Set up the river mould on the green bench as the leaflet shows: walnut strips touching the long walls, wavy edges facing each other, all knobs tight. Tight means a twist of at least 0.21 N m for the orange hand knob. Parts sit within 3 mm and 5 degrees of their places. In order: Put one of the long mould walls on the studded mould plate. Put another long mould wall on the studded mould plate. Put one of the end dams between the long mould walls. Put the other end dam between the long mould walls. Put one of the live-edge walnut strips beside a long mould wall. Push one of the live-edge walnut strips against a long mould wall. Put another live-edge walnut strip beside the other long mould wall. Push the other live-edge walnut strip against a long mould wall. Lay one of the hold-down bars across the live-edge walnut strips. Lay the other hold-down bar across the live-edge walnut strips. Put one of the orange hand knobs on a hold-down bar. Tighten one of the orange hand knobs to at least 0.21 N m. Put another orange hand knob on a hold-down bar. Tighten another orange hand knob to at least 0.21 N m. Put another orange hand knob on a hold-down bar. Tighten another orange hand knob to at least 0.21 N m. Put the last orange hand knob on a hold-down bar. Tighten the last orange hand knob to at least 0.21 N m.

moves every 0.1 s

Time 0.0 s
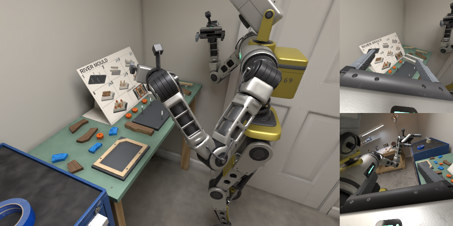C534 R550562502476508403404512525110e580627549 L483569420474516595594528521110e538620369

L500500500500500500495
L500504507498498498500
L499510517495495496489
L498517529492492493500
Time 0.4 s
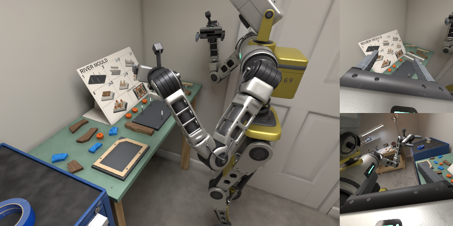C534 R550562502476508403404512525110e580627549 L483572425470522593594525525095e539620368

L498522539490490490489
L498526544488488488500e491495504
L498527545487487487489e483493510
L498527545487487487500e477491517
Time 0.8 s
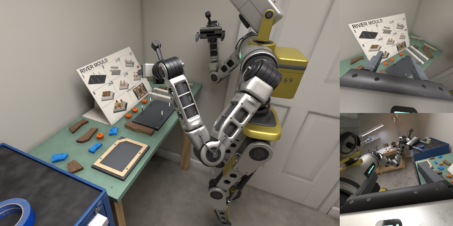C534 R550562502476508403404512525110e580627549 L481583445461544581592513538073e535618370

L498527545487487487490e474490525
L499527546487487488500e473490534
L499527546487487488490e473491542
L500527545487487487500e476491548
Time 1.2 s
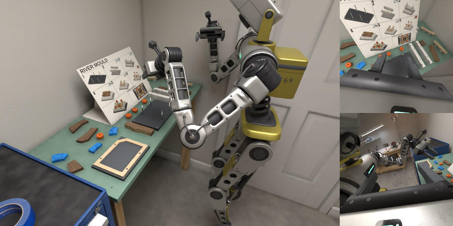C534 R550562502476508403404512525110e580627549 L480595465458566562584504554053e523614384

L501527545487487487492e480488549
L503527545489488489500e482482540
L505529543491488491496e484478531
L508531541493487493500e487479527
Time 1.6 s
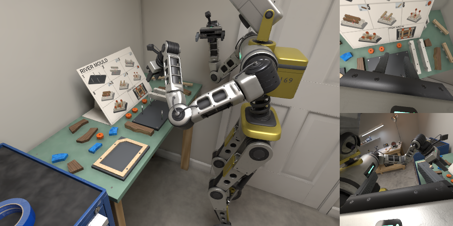C534 R550562502476508403404512525110e580627549 L481608484460581542573500569041e514607402

L511533539495487495500e493485529
L514534537497488497500e499494530
L516535536499488499500e502498528
L518536534501488500500e504498526
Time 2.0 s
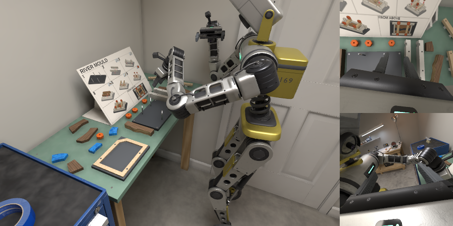C534 R550562502476508403404512525110e580627549 L487623501456584531558501581041e512602415

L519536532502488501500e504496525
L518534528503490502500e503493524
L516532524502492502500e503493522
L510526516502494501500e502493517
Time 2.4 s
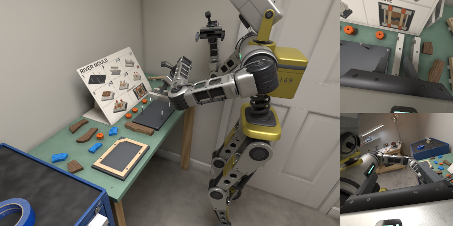C534 R550562502476508403404512525110e580627549 L494638513449582526546500589041e514600426

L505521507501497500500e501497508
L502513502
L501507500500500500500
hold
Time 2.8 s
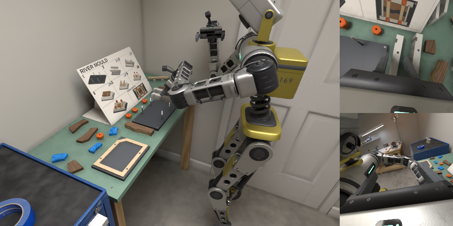C534 R550562502476508403404512525110e580627549 L495643514448582525544500590041e514600428

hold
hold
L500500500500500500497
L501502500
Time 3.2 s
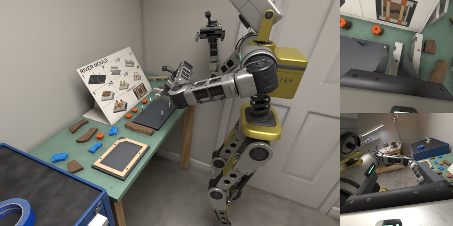C534 R550562502476508403404512525110e580627549 L495643514448582525544500590038e514600428

L502504500500500500497e499497500
L503504500e498495500
L502504500e500499500
L502505500
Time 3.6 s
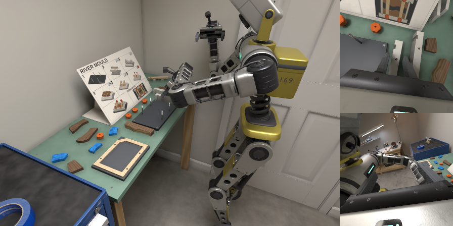C534 R550562502476508403404512525110e580627549 L496645514448582525544500590036e514599428

L501505500
L500505499
L500505500
L500505500
